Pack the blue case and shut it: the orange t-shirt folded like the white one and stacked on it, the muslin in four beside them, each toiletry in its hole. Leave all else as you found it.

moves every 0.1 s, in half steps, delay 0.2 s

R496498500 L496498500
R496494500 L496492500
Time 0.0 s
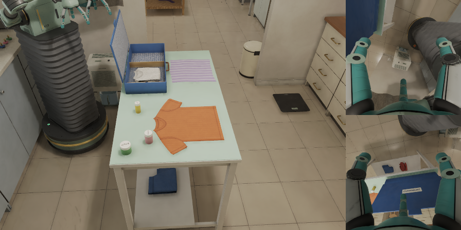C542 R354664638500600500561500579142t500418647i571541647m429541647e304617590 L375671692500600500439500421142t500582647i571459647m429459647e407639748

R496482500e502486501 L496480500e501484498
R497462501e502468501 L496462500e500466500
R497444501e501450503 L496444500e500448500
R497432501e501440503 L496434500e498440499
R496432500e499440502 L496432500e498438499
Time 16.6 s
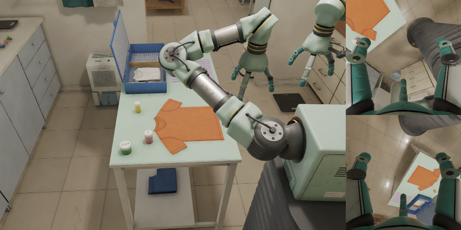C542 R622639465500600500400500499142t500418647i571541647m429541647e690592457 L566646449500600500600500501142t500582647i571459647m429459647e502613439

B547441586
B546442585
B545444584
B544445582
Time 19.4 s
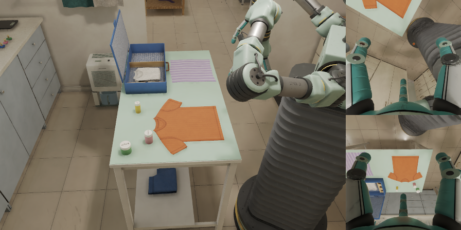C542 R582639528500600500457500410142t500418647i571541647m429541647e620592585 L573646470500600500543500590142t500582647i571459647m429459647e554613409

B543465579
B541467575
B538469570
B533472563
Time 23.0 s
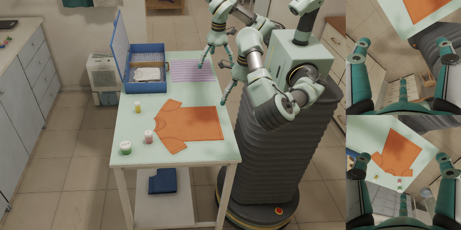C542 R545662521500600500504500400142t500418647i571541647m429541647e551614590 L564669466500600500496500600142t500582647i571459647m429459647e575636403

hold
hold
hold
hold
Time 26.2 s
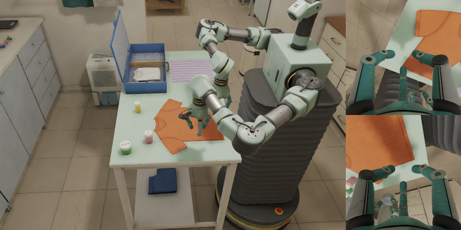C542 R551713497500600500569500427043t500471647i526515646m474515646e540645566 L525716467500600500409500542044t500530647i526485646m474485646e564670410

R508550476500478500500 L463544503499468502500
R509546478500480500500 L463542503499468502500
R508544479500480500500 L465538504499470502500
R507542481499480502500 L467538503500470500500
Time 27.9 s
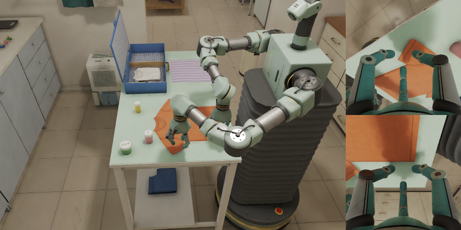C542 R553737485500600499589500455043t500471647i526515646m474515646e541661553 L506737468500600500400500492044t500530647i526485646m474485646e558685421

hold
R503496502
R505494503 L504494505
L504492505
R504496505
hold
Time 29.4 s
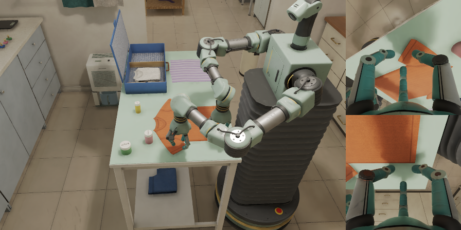C542 R554740486500600500589500455043t500471647i526515646m474515646e541662553 L507740468500600500400500492044t500530647i526485646m474485646e558686421

R503540502 L503540502
R502538501 L503538502
R502534501 L503532502e501514506
R501526503 L502524501e501506503
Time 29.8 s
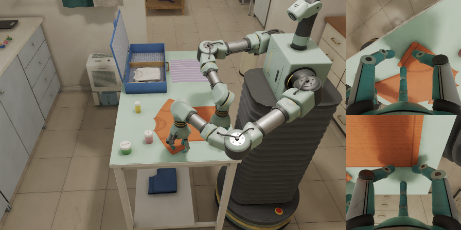C542 R554746485500600500589500455043t500471647i526515646m474515646e541667552 L507747468500600500400500492044t500530647i526485646m474485646e559690421

R502518504 L502518501e499500502
hold
hold
hold
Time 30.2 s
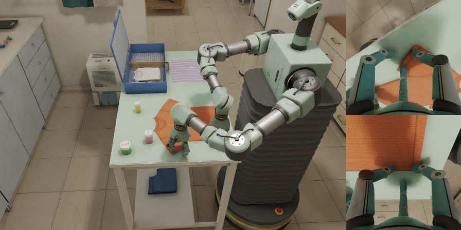C542 R554751486500600500589500455043t500470647i526515646m474515646e541671551 L507751468500600500400500492044t500530647i526485646m474485646e560691422

R502502501
Rt500499500
hold
R501500503t500505500i497498500m504498500 L503500502500500500500t500495500i496502500m503502500
R500500504 L502500504
R497500505m504498500 Lt500495500i496502500m503503500
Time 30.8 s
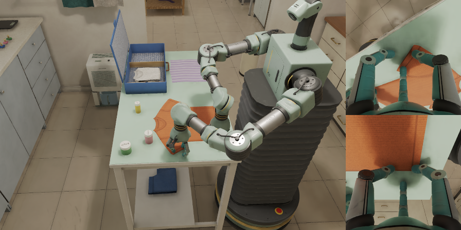C542 R554751485500600500589500455043t500470646i526514646m474515646e541671551 L507751468500600500400500492043t500530647i526485646m474485646e560691421

R497502505t500501499i496498500m504498500 L501500506t500495500i496502500m504503500
R499502506m504498500 Lt500495500i496502500
R497500505t500499500i496498500m504498500 L501500506t500494499i496503500m504503500
R496500507m504498500 L501502506t500494499i496503500m504503500
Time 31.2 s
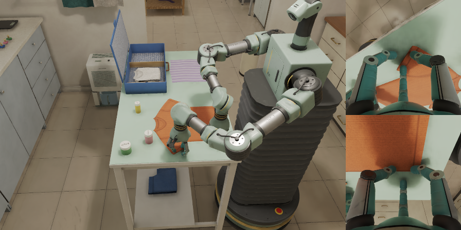C542 R553751486500600500589500455036t500473646i523513646m479512646e541671552 L506751468499600500400499492034t500525647i521488646m478487647e560691421

R494500506i496497500m504498500 L501502506t500494499i496503500m504503500
R493502507i501499500m504497500 L501500506t500495500i496502500m504503500
R491502506m504497500 L500500504t500496500i496502500m504503500
R491502506m504497500 L500500504t500495500i496502500m504503500
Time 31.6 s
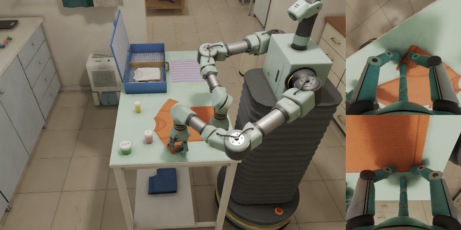C542 R553751486500600500589500455032t500473646i521515647m484510646e541671552 L506751469500600500400500492023t500519646i516491646m481488647e559691422

R491500506m504498500 L500502504t500495500i496502500m505504500
R493500507m504498500 L500502504t500495500i496503500
R493500507m504498500 L498502503t500495500i496503500m501503499
R493500507m504497500 Lt500495500i496503500
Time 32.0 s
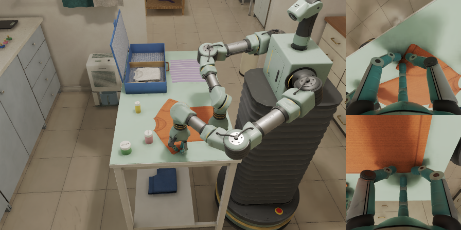C542 R552751487500600500589499455028t500474646i522516646m488507647e541671553 L506751470500600500400500492015t500513647i512493647m485489648e559691423

Rm505497500 L499502502t500495500i495502500
Rm505497500 Lt500495500i495502500
Rm505497500 Li495503499
Rm505497499 Lt500500499i494505499
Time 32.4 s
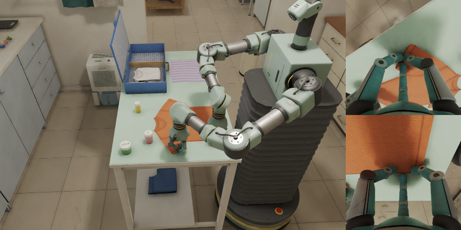C542 R551751487500600500589499455025t500474646i522516646m493504647e541671554 L505751470500600500400500492008t500508647i508495647m485491647e558691423

Rt500499500m502499499 Lt500500499i493505498
Rt500511496i486489493m514492489 Lt500492496i491507494m507504497
Rt500523490i473481483m526485476 Lt500479489i478514481m521512487
Rt500529484i466479474m530483467 Lt500470480i469519468m532518475
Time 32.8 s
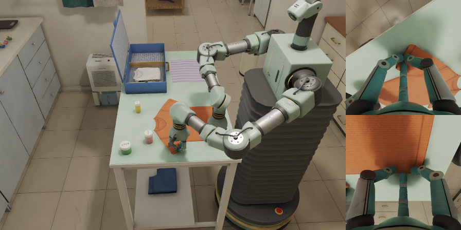C542 R551751487500600500589500455020t500474646i521515646m498501646e541671554 L506751470500600500400500492005t500509647i504496648m485491646e558691423

Rt500521488i475485481m521489479 Lt500471478i468522464m529517474
Rt500513493i485489488m507497497 Lm528515475
Rt500489509i516503513m473516528
Rt500490510i521505519m470517528 Lm528511477
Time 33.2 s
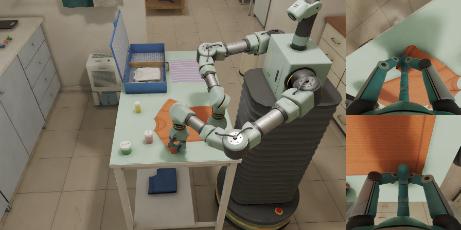C542 R550751488500600500589500455015t500495637i492503631m528484617e540671554 L505751470500600500400500492000t500503645i499493645m492500642e558691423

Rt500498508i519505517m472517522 Li472525466
Rt500508502i505498504m487509510 L502496501
Rt500510501i498496501
Rt500509499i497493500
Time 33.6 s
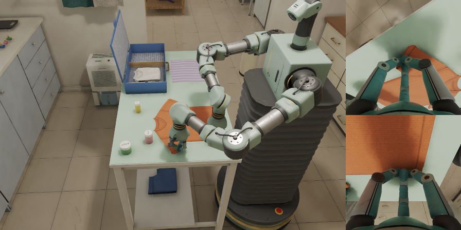C542 R550751488500600500589500455005t500490647i507508647m510496638e540670554 L506751470500600500400500492000t500503645i498493645m491500642e559691423

Rt500505498i496492499
Ri494490498
Rt500508496i494489495m492500504
R503498502t500520489i480482484m506493494 L502492504
R503492502t500531479i468475469m517487481 L502486504
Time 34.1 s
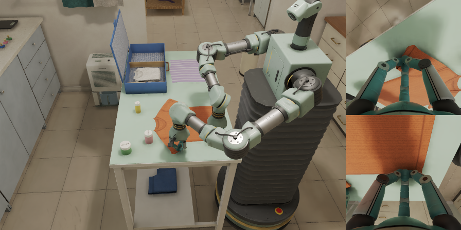C542 R550750488500600500589500455004t500493649i506510649m510498640e540670554 L505751470500600500400500492000t500503645i498493645m491500642e558691423

R503486502t500534474i465474462m520484475 L503480507
R502480504i472475466m513488482 L503478507
R502478504t500524481i488480482m503495496 L503476507
R502478504t500517486i497486494m493502511 L502478504i472525466
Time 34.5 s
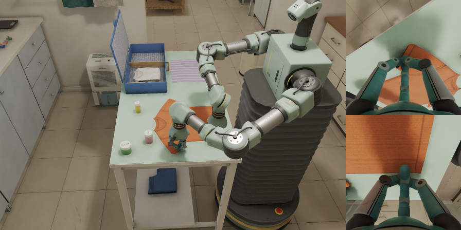C542 R550750488500600500589500455022t500506642i481501631m529487621e540670554 L505750470500600500400500492000t500503645i498493645m491500642e558690423

R502478504t500514489i500488498m492504513 L502478504
R502478504t500484509i528504520m465519530 L501480503
Rt500484508 L501484503
hold
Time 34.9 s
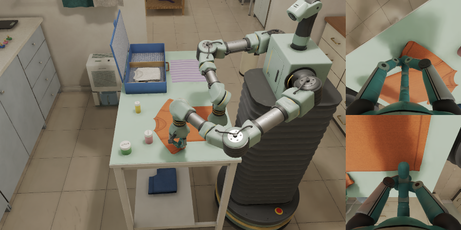C542 R551746488500600500589500455031t500512639i477499629m531483619e540667555 L506746470500600500400500492000t500503645i497492645m491500642e558688423

L502494504t500475481i475524470m526509480
Ri508496503 Lt500481487i481520479m519506487
Lt500487491i488517486m512501493
Lt500493495i496512493m505497498
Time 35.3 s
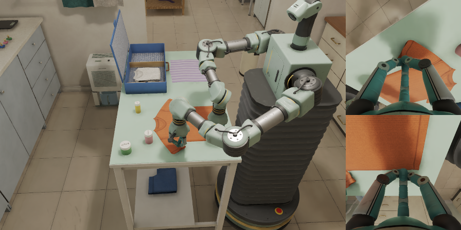C542 R551745488500600500589500455002t500494648i499506646m512493636e540666555 L505745471500600500400500492000t500503645i497492645m491500642e557687423

Lt500500499i504508499m497492503
Li504507499m496492503
Rt500504498i501495499m485507509 Lt500499500i502506499
Rm486507509 Lt500501501i504503501m496496503
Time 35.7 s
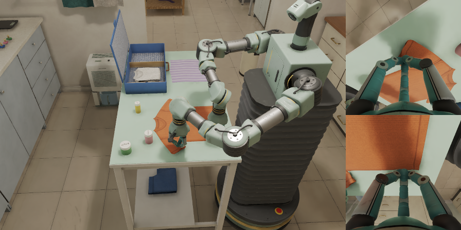C542 R551745488500600500589500455002t500493648i502507647m512495637e540666555 L505745471500600500400500492000t500506646i501494646m488496643e557687423

Ri500495498 Lm498498502
Rt500505498i499494498m486506509 Lm499499502
Rm487506509 Lm502501501
Lt500498499m503502500
Rt500504498 Lm504502499
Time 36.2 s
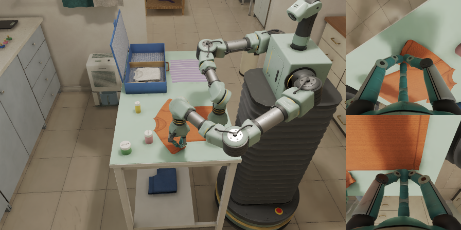C542 R551745488500600500589500455002t500493648i502507647m512495636e540666555 L505745471500600500400500492006t500508647i505495646m485491646e557687423

Rm486506510 Li503501500m504503499
Lt500501499m504502500
Lm503502500
Rm486506509 Lt500501500i503501500m503502500
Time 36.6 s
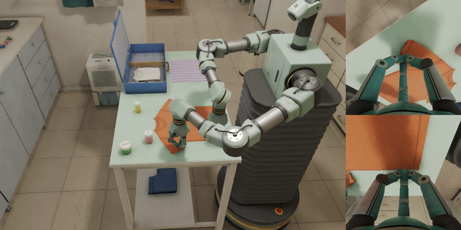C542 R551745488500600500589500455002t500493648i503507647m512495637e540666555 L505745471500600500400500492003t500508647i505495647m488493646e557687423

Lt500502500i502500500m504502500
Lm504502500
Lt500501500m504502500
Lt500492496i490505494m509505494
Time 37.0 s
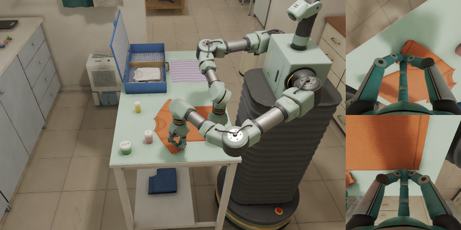C542 R551745488500600500589500455002t500493648i503507647m512495637e540666555 L505745471500600500400500492003t500510647i509496647m492495647e557687423

Lt500500501i499500500m500501500
Lt500497501i497501501m501501501
Lt500497501m502501501
Lt500495499i496502499m503502499
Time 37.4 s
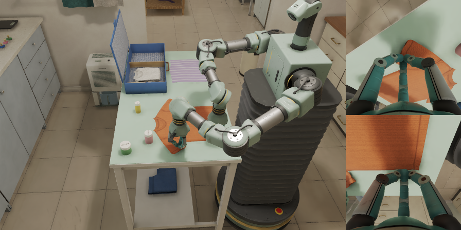C542 R551745488500600500589500455002t500493648i503507647m512495637e540666555 L505745471500600500400500492000t500509646i508497646m495497646e557687423

Lt500494497i493503496m508505495
Lm507505496
Lm507504496
Li494503497
hold
hold
Lm506504496
Lt500496498
hold
hold
Li495503497
hold
Lm506503497
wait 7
R502496501i499496499 Lt500497498m505503497
R501496498t500494500i507500501m478511512 L500496504t500504499i502499499m498499499
Rt500476500i523509501m466517511 L499496506t500517500i514492500m486491500
R500498496t500468500i529513500m457522510 L497496508501500503500t500525500i521488500m478487500
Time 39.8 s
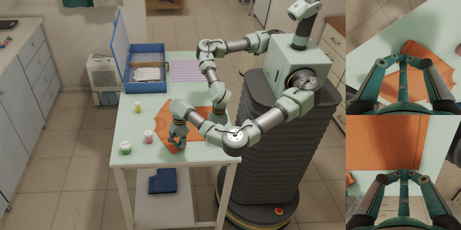C542 R551745488500600500589500455002t500493648i503507647m512495637e540666555 L505745471500600500400500492000t500508647i507496647m495496648e557687423

R500498496t500476498i527511498m465520503 L497498508i519489500m479488500
R500498496t500485498m479512500 L497498508
R502498497 L500498507502500501500
R502498497m495503500 L500498507m498499500
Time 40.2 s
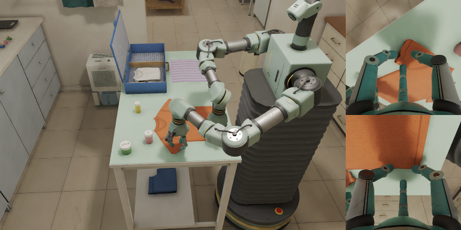C542 R550745487500600500589500455051t500464648i528518648m474515647e540666554 L505745471499600500400499492041t500530647i524487647m477486647e557687424

R502498497 L499498506t500499500i500499500m500501500
R502498497 L497498508
R502498497 L497498508502500501500
R502498497
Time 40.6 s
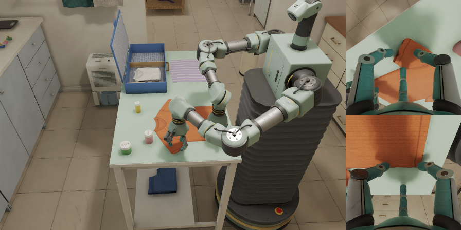C542 R550745486500600500589500455069t500457647i537521647m463521647e541666553 L504745472499600501400499492051t500534647i529484647m471483647e557688424

R500498496 L499498506
L499498506
R502498497 L499498506502500501500
L499498506
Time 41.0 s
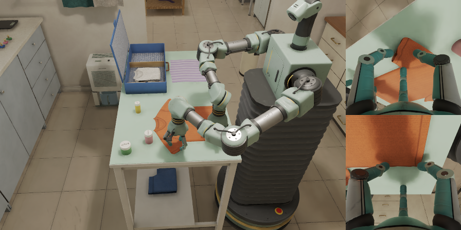C542 R550745485500600500589500455070t500457647i537521647m463521647e541667552 L504745473499600502400499492050t500533647i529483647m471484647e557688425

R503498499
R501498498 L501498506501500503500
hold
L501498503
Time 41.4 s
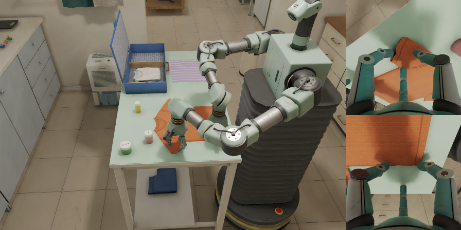C542 R550745485500600500589500455070t500457647i537521647m463521647e541667552 L503746474498600503400499492050t500533647i529483647m471484647e556688425

R502500501 L501498503502498501500
L501500503
R502502501 L502502504
R502504501 L502504501500500500500
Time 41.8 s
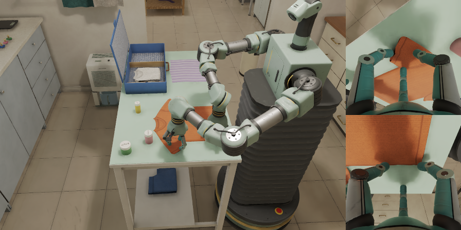C542 R550746484500600500589500455070t500457647i537521647m463521647e541667551 L503746474497600503400498492050t500533647i529483647m471484647e557689425

R503506502 L502508501
R502510504 L503510502
R502510504 L503512502
R501512503 L503510502
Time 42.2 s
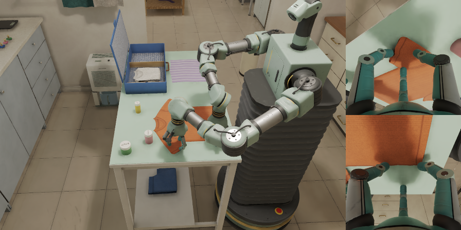C542 R550747484500600500589500455070t500457647i537521647m463521647e541668551 L503747474497600504400498491050t500533647i529483647m471484647e557690425

R501512503 L502512501
R502512501 L502510501
R502512501 L502510501
R502510501 L503508502
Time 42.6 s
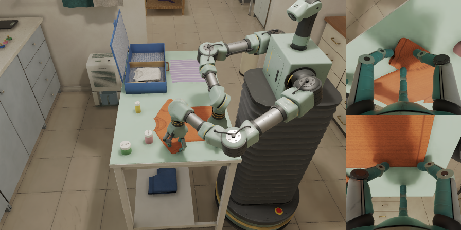C542 R550749484500600500589500455070t500457647i537521647m463521647e541669551 L503749474497600504400498491050t500533647i529483647m471484647e557691425

R503506502 L503506502
R503502502
hold
hold
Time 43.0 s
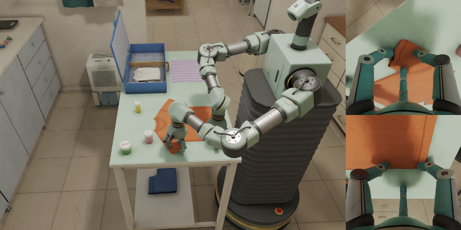C542 R550751484500600500589500455070t500457647i537521646m463521647e541671551 L503751474497600504400498491050t500533647i529483646m471484647e557692426

hold
R501498503t500508500i493496500m507496500 L501500503t500491500i493504500m508504500
R500498504t500512500i490494500m511494500 L500500504t500488500i490506500m511506500
R499498506t500512500i490494500m511494500 Lt500492500i490506500
R499500506t500501500i499499500m502499500 L500502504t500495500i495503500m506503499
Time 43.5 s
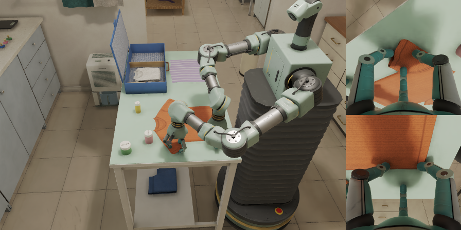C542 R550751484500600500589500455063t500461647i535520646m466520647e541671551 L503751474497600503400498491044t500528647i527484647m474485647e557692426

R499500506t500513496i484491495m516491494 L499502502t500499500i498501500m502502499
R499498506t500525489i470483484m530483483 L499502502t500488495i487508493m516510492
R499498506t500532484i463479476m536479475 L500500504t500478489i475514484m527517483
R499496506t500492504i509505505m490506505 Lt500478488i474515483m528517482
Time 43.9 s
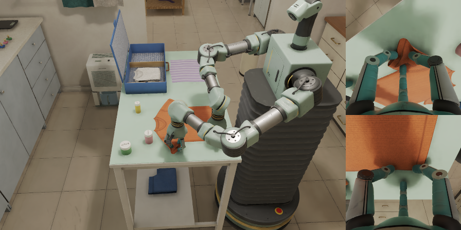C542 R550751485500600500589500455034t500474645i522513644m480512644e541671552 L502751475497600504400498491029t500521647i519489646m480487647e557692426

R500496507 L501496506t500489495i487507493m514508492
L501496506t500495498i494503498m506504497
Rm491505504 Lt500498500i498501500m503501500
Rt500497500 Lt500500501i500499501m500500501
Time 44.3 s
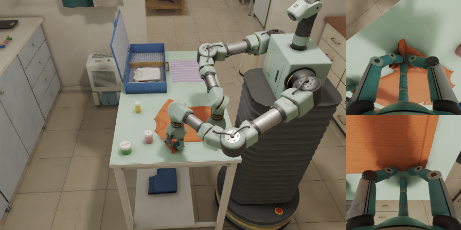C542 R549751486500600500589500455030t500476646i520511645m481511644e541671552 L502752475497600504400498491003t500511643i508496641m493496641e557692427

Lt500501501i502498502m498499501
Rt500497499 Lt500502502i503498503m498499502
Rt500498500i502501501 Li503498502m497498502
Rt500500501 Lt500502501i503498502
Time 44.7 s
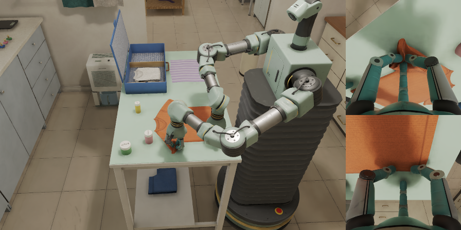C542 R549751486500600500589500455039t500472646i523514646m476514647e541670553 L502751475497600504400498491007t500512644i511494644m491495643e557692427

hold
Lt500502501m498499501
hold
hold
Li502498501
Lm498499501
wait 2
R503500502i502501501
R502502504 Li502499501
R503502507 Lt500502501
R502502508
R503502511i503501501
R501502513
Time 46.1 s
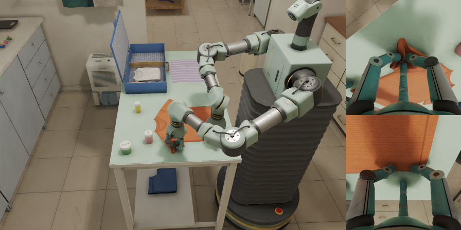C542 R549751486500600500589500455040t500472647i524514647m476514647e541670553 L502751476497600504400498491012t500513645i513493645m488493645e557692427

R500502514
R500502514i505501501
R500502514t500499500
Ri506500501
